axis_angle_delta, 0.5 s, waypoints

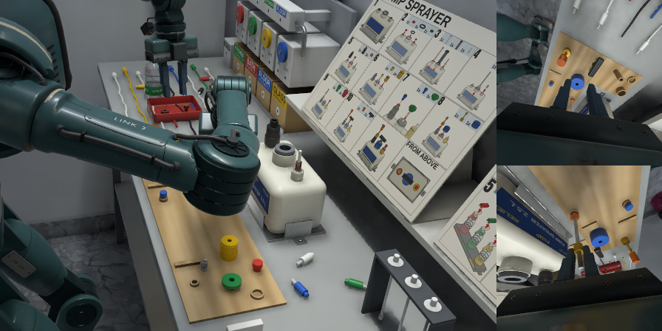R 460 8 126, 16 47 -87, -95 31 -1, 16. L 403 223 185, 3 -16 -99, 98 21 0, 30. Base. Camera 119 -933 689, 33 80 -50, 94 -35 7

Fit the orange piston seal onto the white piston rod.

right position: -0.1 0.0 -7.4; rotation: 0.43 -0.89 0.12 0.1; gripper: 1.1
left position: 0.0 0.0 0.0
